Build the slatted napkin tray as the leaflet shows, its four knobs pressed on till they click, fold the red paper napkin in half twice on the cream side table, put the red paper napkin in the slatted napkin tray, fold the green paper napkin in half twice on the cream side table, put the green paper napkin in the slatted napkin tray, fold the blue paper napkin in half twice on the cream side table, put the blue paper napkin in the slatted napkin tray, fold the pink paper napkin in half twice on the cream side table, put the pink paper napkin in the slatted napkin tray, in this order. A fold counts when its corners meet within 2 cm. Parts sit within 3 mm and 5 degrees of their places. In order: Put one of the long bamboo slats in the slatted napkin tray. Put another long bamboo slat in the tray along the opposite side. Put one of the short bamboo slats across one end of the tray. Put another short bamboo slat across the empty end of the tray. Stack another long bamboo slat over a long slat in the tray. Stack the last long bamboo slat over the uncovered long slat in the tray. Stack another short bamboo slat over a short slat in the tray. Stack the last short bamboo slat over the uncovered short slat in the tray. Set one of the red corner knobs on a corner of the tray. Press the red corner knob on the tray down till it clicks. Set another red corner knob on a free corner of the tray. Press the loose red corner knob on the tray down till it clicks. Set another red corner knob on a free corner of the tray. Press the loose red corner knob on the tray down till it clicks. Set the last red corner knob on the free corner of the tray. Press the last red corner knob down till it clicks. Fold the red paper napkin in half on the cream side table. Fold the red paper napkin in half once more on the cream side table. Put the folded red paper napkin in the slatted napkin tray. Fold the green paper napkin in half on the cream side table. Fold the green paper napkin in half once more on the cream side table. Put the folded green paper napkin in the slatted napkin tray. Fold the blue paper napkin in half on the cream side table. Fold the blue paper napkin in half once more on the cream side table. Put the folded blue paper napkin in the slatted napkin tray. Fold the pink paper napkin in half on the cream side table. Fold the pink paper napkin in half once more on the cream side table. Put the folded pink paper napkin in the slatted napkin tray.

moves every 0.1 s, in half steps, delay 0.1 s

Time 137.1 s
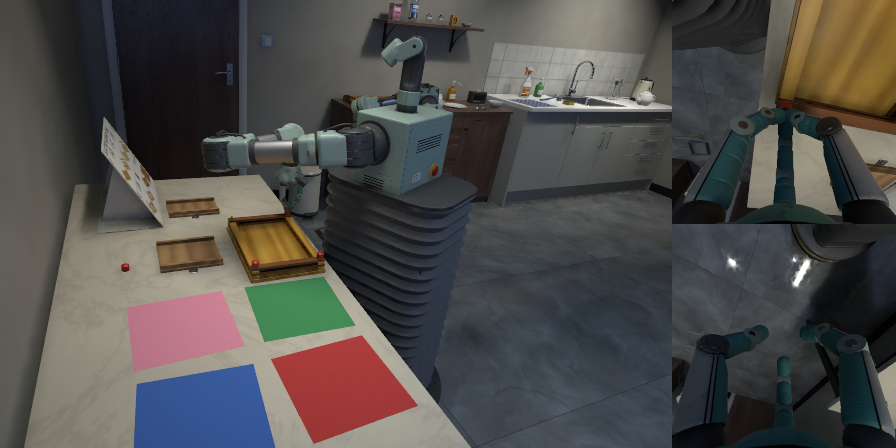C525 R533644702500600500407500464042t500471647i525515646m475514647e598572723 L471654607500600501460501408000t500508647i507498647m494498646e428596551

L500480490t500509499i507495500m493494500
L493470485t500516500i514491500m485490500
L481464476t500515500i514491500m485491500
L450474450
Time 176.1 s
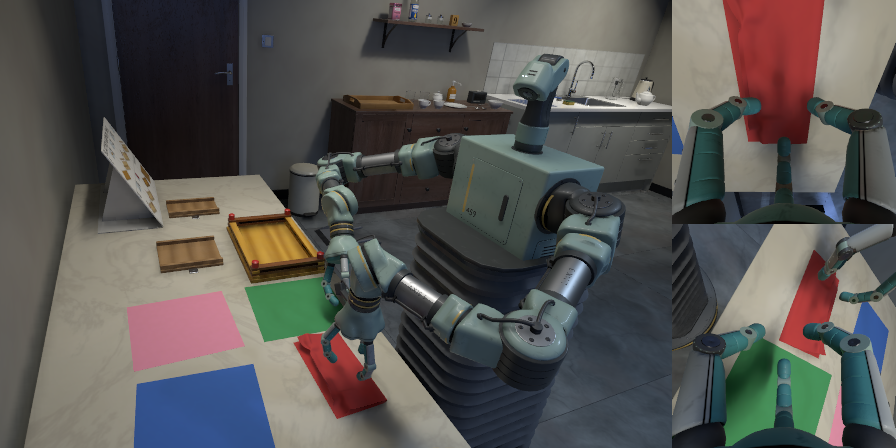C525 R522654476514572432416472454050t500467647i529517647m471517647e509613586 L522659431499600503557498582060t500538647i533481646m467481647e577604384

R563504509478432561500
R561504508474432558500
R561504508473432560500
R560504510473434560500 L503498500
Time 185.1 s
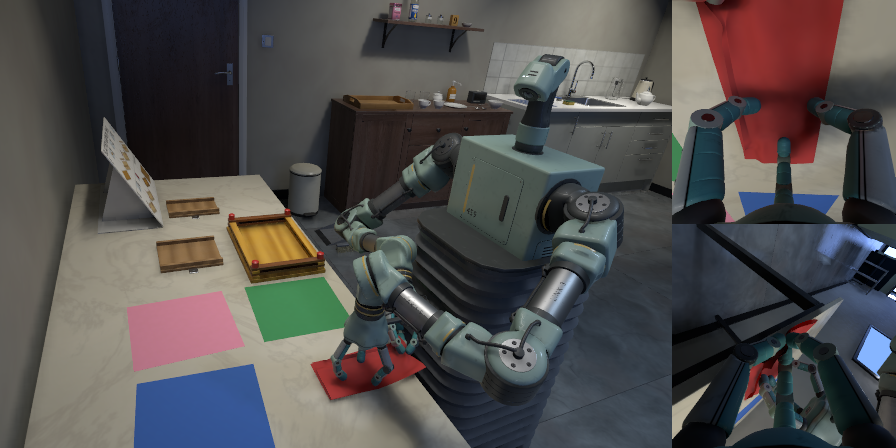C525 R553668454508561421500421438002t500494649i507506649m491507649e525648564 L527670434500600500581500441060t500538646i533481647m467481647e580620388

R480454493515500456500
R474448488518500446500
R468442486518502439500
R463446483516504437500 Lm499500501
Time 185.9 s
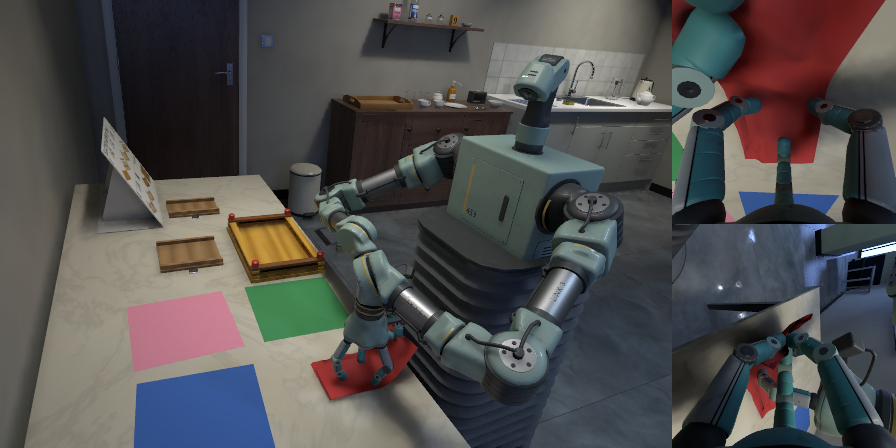C525 R544654450542558430457445429002t500494649i507506649m491507649e509628560 L527670434499600500581501441060t500538646i533481647m467481647e580620388

R471478486507506460500 L491474488t500499500i499500500m501500500
R471480486507508463500 L491460458t500495500i496502500m504502500
R468482486510510460500 L498454422
R459484482513514452500 L510458388t500497499i494503498m506503498e548474451
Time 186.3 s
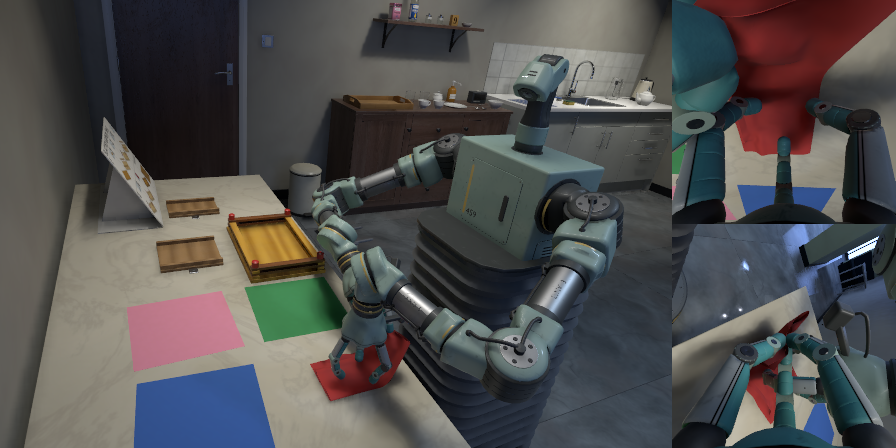C525 R538651447551550430443459429002t500494649i506506649m491507649e508626558 L526665429500600500581500441054t500534646i530482647m470482647e581616386

R449486478514516444500 L519464370t500500501i499501499m501501499e564480448
R437490471519522434500 L522474379500498500500t500499500m500501500e559488457
R429496468525528429500 L520480403i501500501m499500501e547490467
R425506467533534425500 L514486438t500499500
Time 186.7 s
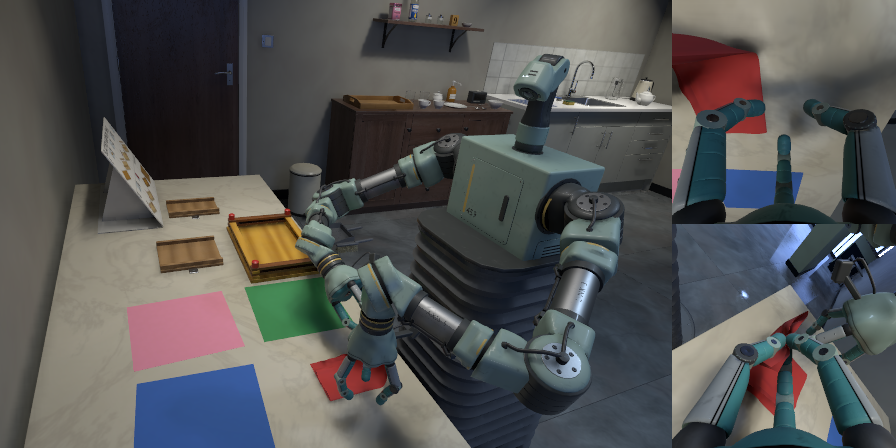C525 R527649442559537428424495435001t500494649i506507649m491507648e508627554 L529661407500600500581500442050t500533646i529483646m471484647e591613377

R425516467537536426500 L505490469
R428528469543536432500e504504451
R433536470546536437500e506506448
R442540474549532447500e508508446
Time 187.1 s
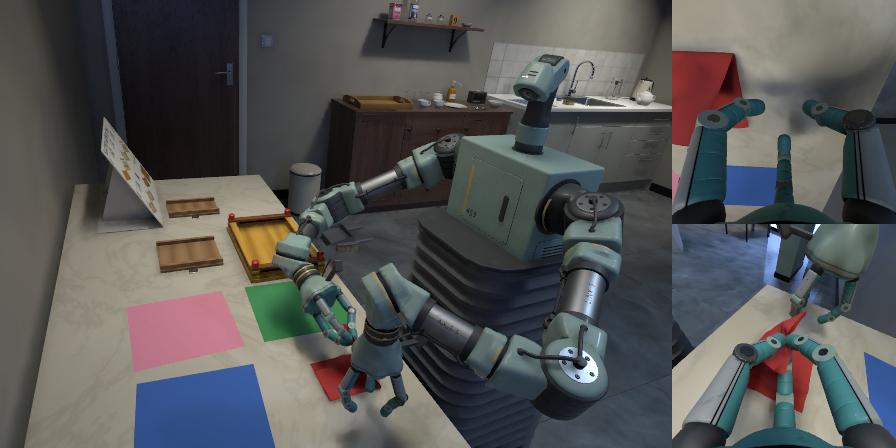C525 R515654437557532425420540456001t500494649i505507649m491507648e508627547 L529660404500600500581500442050t500533647i529484647m471484647e593612376

R451544479552530454500e505502446
R461544481550524462500e506500445 L501498516
R467542483545520469500 L497498535
R476538489541516475500 L491498566
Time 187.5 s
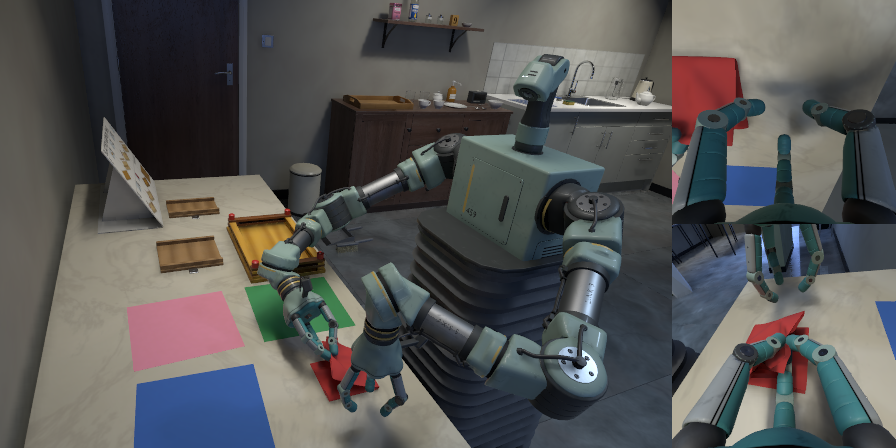C525 R509661434555539426427564479001t500494649i504507649m491507648e509628539 L529660406500600500581500442050t500533647i529484647m471484647e592612377

R480532493536512482500 L488498593
R488522496527508487500e503488460 L484500610
Re504496471 L484506615
L484522595
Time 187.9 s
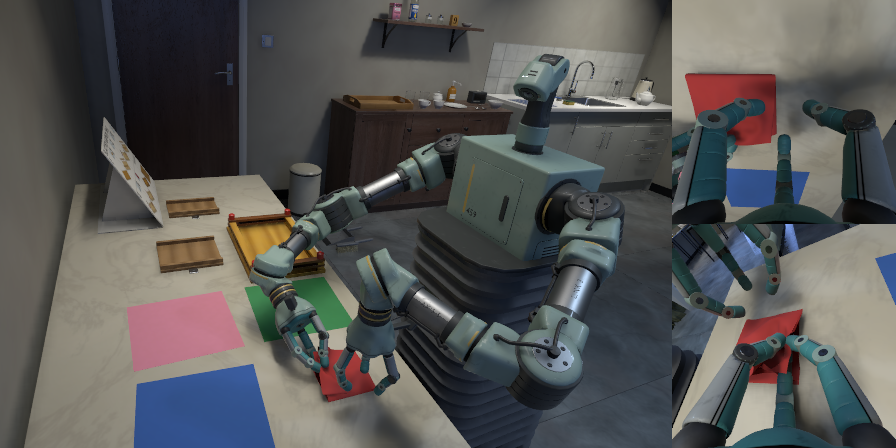C525 R506666432556546430432573494001t500494649i504507649m491507648e509625533 L526660422500600500581500441050t500533647i529484647m471484647e583612382

R502498501 L490540567
L494550535e488550533
L498546516
L501532506
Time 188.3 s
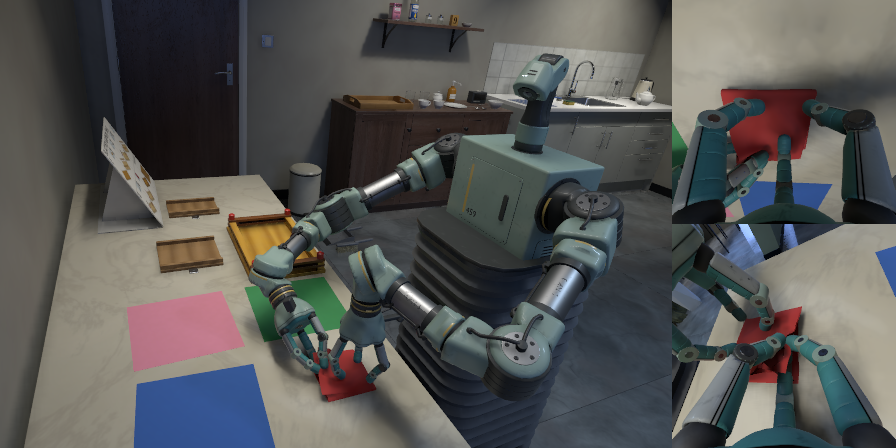C525 R506666432555546431432573495001t500494649i504507649m491507648e509626533 L525669430500600500581500442050t500533647i529484647m471484647e580618388

L502516501
hold
hold
hold
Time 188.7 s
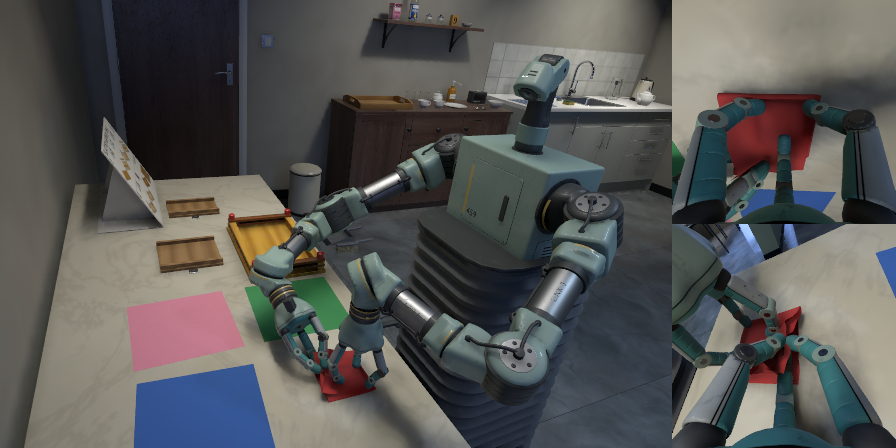C525 R506666432555546430432573495001t500494649i504507649m491507648e509626533 L525670431500600500581500442050t500533647i529484647m471484647e580620388

hold
hold
Lt500501500
Li500499500
Lm501499500
hold
hold
Li500499500
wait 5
Lm499500500
hold
hold
hold
hold
R502494501t500509495i493491494m508494494
R502492501t500500497i501495497m502497497
R502488501t500491498i508500498m496501498
R499488504t500490498i510501499m494502499
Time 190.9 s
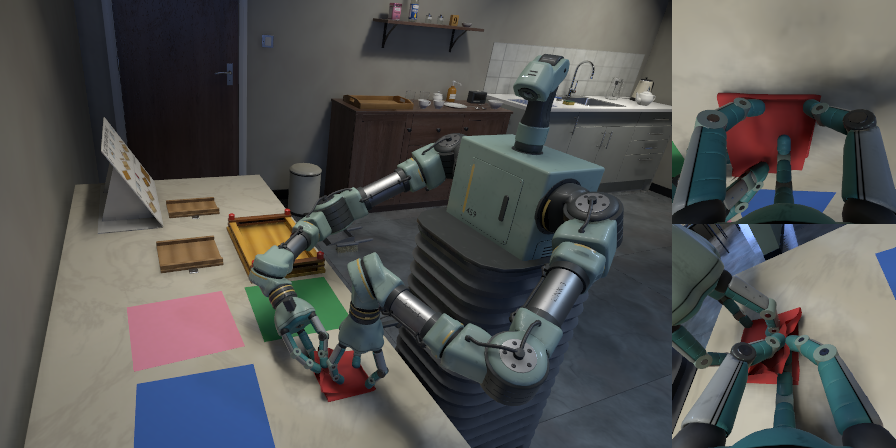C525 R506665432555546430432573495006t500489647i508506646m490506646e509625533 L525670431500600500581500442050t500533647i529483646m471483646e580620388

R494490515t500490499i511503500
R485494527t500495499i506502500
R474496545t500499500i502501500e499506519
R464496558e498506526
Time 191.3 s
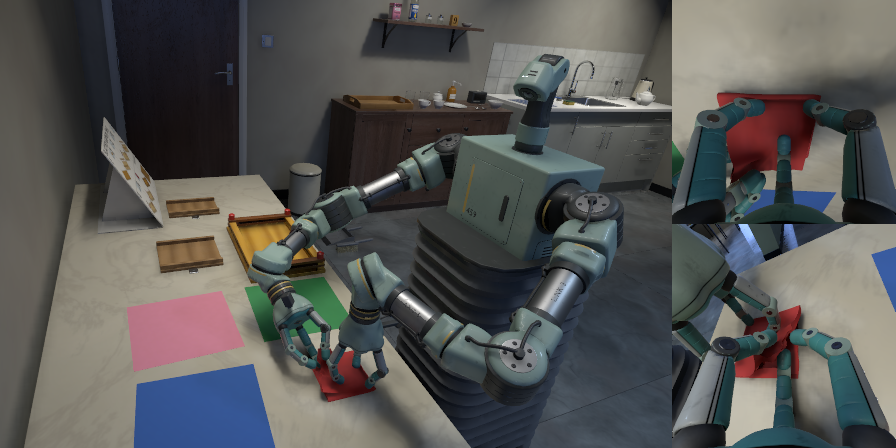C525 R504664435555546430432573495019t500482646i515508646m485509647e508625535 L525670431500600500581500442050t500533647i529483646m471483646e580620388

R457492568
R458480571t500495500i504503500m496502500
R467446565501500506500t500487500i511507500m489506500
R484414555500498513500t500484500i514508500m486508500 L502496501i500499501
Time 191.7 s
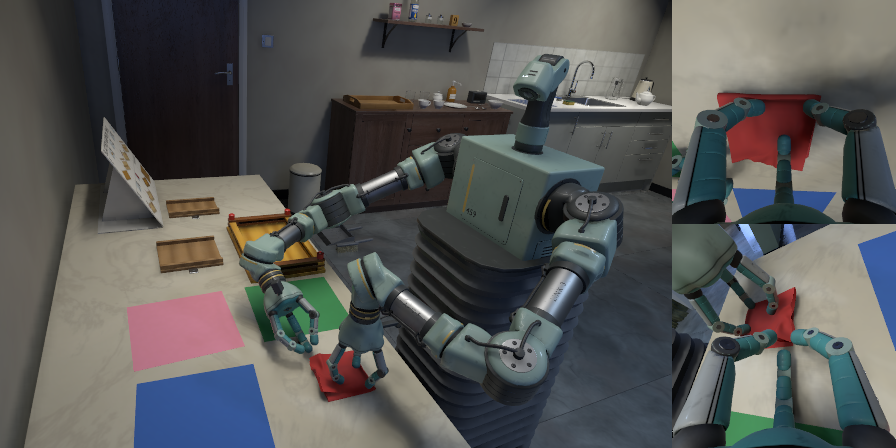C525 R496660448555547430431573495033t500475647i521512646m479512647e507624543 L525670431500600500581500442050t500533647i529484646m471484646e580620388

R513418547502496531500 L502480501
R542444544502494551500 L503462500t500501500i501499500m499499500
R570478544505490571500 L500446500500512500500t500504500i504498500m496498500
R586492546507486582500 L496442502500530500500
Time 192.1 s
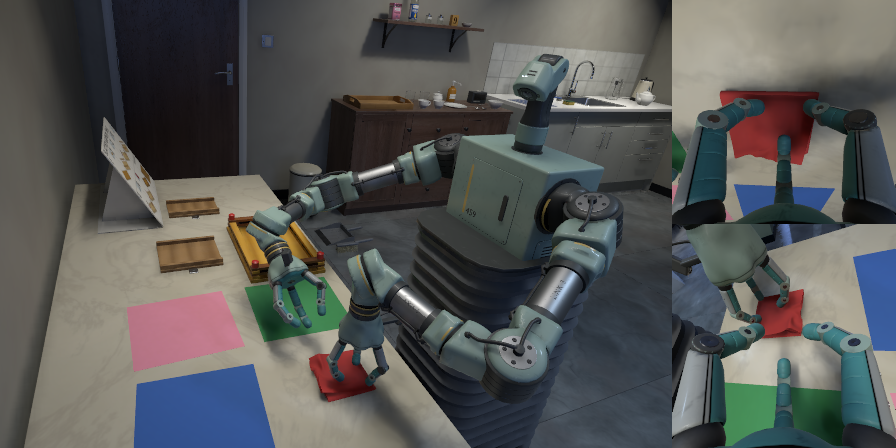C525 R500652454544560433417555494051t500466647i529517647m471517647e504618558 L525666431500600500581500441053t500535647i530482647m470483646e579616387

R594498547507482588500 L489452504500554500500e481484509
R596502549507476588500 L484470505500570500500m499499500e481504519
R593502546503468587500 L480484503500582500500e482518524
R587502544499458582500 L480492503500586500500t500501500e484522525
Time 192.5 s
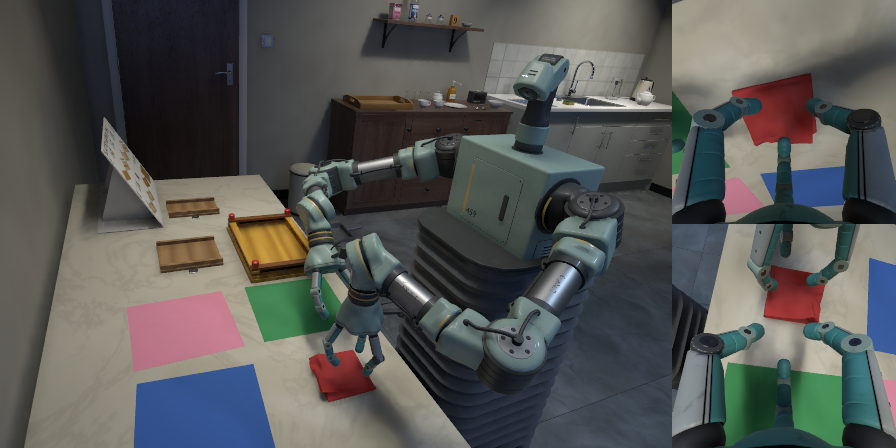C525 R514653462517578439402509484052t500466647i529517647m471517647e503612568 L522660431500600500556500417059t500537647i532481647m468481647e576615389

R579502541493446574500 L480492503500588500500t500508500i507496500m493496500e485524527
R570502537487436565500 L481492506500588500500t500508500
R561504535483428557500 L480500503500580500500
R555506533479424552500 L479512502499568502500
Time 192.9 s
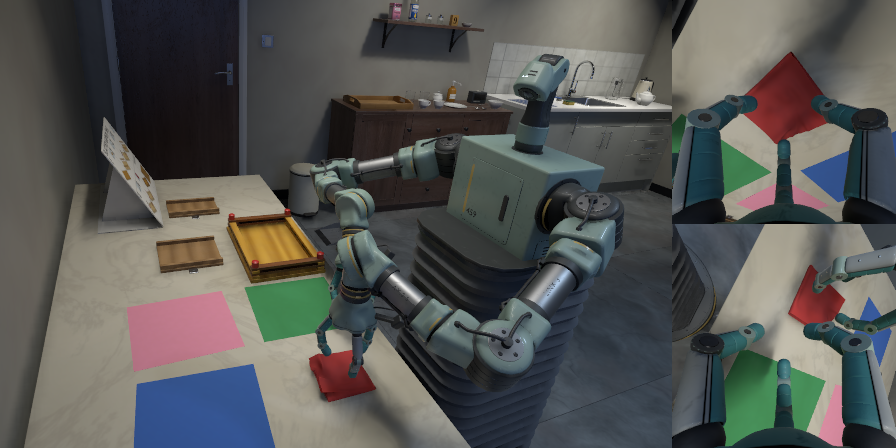C525 R526654468506578438416470454052t500466646i529517647m471517647e505614573 L519659432500600501509500400073t500545647i538478647m462478647e574618393

R553506532476424549500 L478530496499548502500
R553506529473424550500 L478548496
R553504529471426553500 L480554493e503556540
R553504529470428555500 L483548493500502500500e503550537
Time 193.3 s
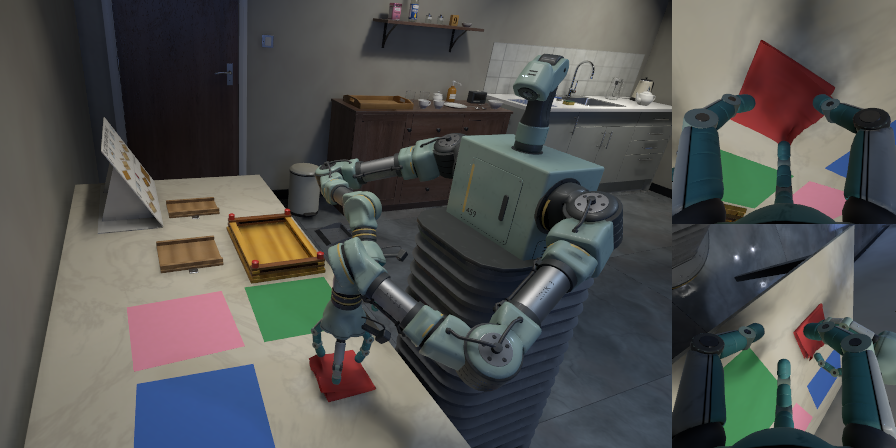C525 R534655473513571431455442432052t500466646i529517647m471517647e509617581 L514666431500600500488500401074t500545647i539477647m461477646e574625398

R552504531470434555500 L490532493
R550504530468438553500 L495516496
R542502524471448546500 L503504500499494502500
R534502518477458538500 L513500502499484502500
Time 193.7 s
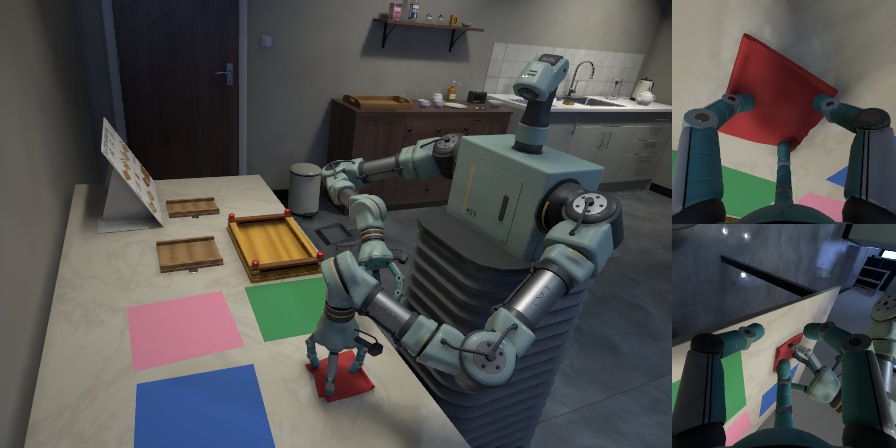C525 R542656478518563425500423436052t500466646i529517647m471517647e514619590 L513670430500600500488500401074t500545647i539477647m461477646e574629401

R522502511485474524500 L526500502500470500500
L538500503500454500500
L548500506500440500500i501499500
L556500509500432500500e528492466
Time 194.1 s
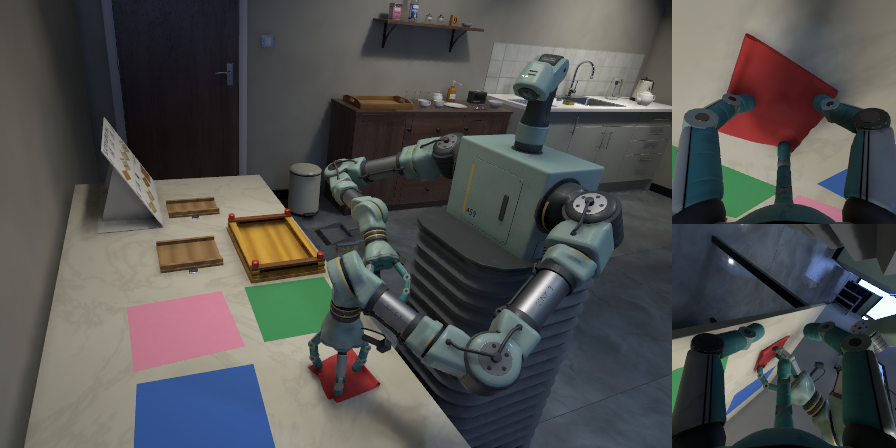C525 R545656479520560423515420442052t500466646i529517647m471517647e515619593 L518670431500600500514500401074t500545647i538478646m461477646e577628397

L562500511500426500500i502499500e528490466
L563500512500426500500e529490467
L565500513500424500500e528486466
L565500513501424498500e525484469
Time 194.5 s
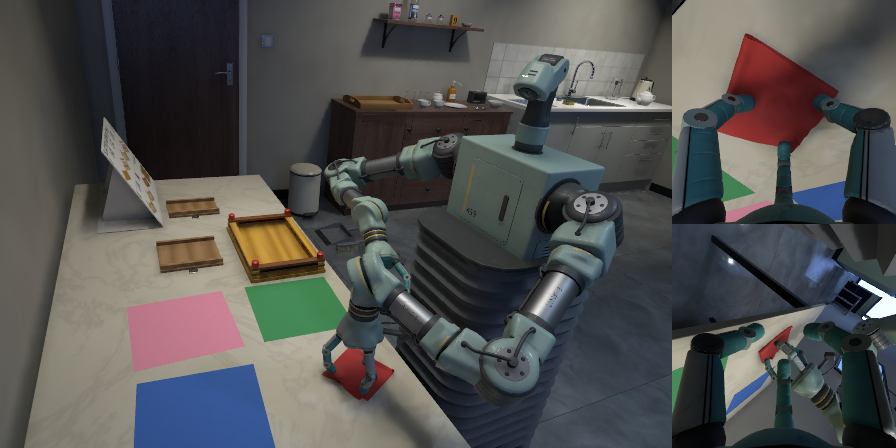C525 R545656479520560423515420442052t500466646i529517647m471517647e515619593 L527670433499600500549500413074t500545647i539478646m461477646e581626391

L565500516501424498500e524484471
L565500516501424498500i502499501e523484472
L566500519500424500500e519482474
L567500520501424498500m500500501e518482476
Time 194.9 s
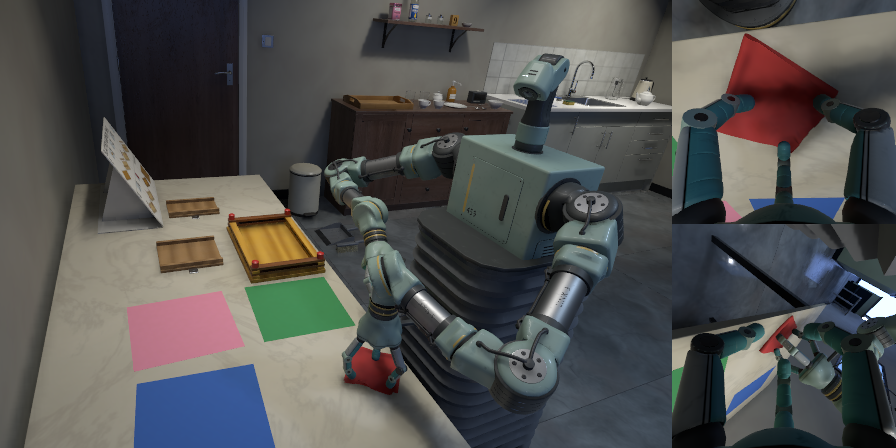C525 R545656479520560423515420442052t500466646i529517647m471517647e515619593 L537670435499600500581501441075t500545647i539477647m461477646e585623386

R503496500 L567500520501428498500t500501500e517486480
L563500519500432497500i502500500
L554500518500442497500i502500500
R503498500 L541500515500454497500
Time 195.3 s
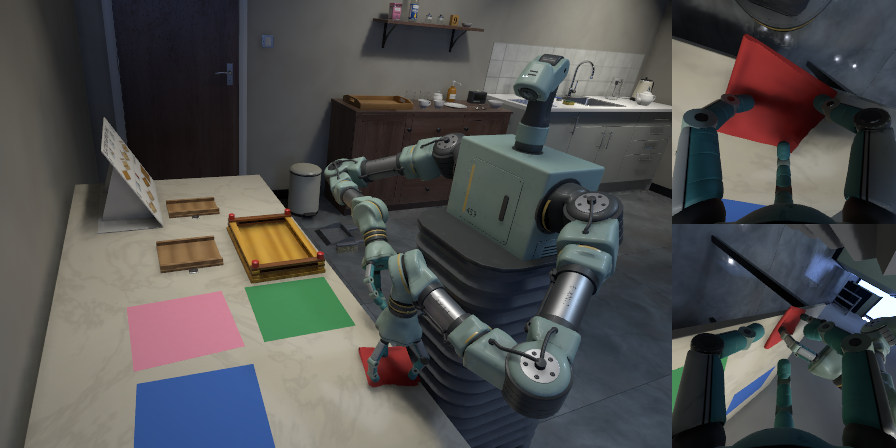C525 R545656479520560423515420442052t500466646i529517647m471517647e515619592 L547670439499600500598500479076t500546647i540477647m461476647e588620383

R508502489 L529500511501470498500
R515506469
R527516443502502501500 L510490500m499501500
R537526420502506501500 L506474495t500499500m500502499
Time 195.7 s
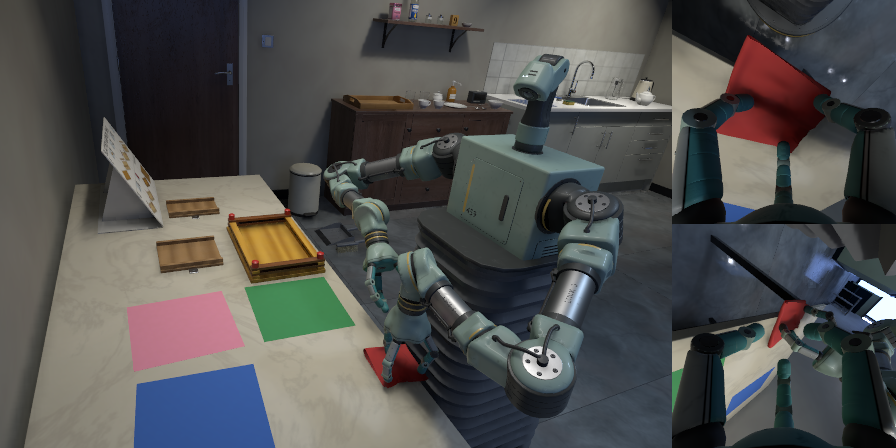C525 R547657476520560423515420442052t500466647i529517647m471517647e514622588 L549670440500600500599500488076t500546647i540477647m461477647e588619382

R535542416502516501500 L508454479500504500500t500491500i492505500m508506499
R527558430500528500500 L511440458500514500500t500488500i490506500m511506500e521456468
R514560454500534500500 L516442427500528500500t500489500i489506500e550464455
R508552476499532502500 L522454399500540500500t500497499i496502499m504502499e580476449
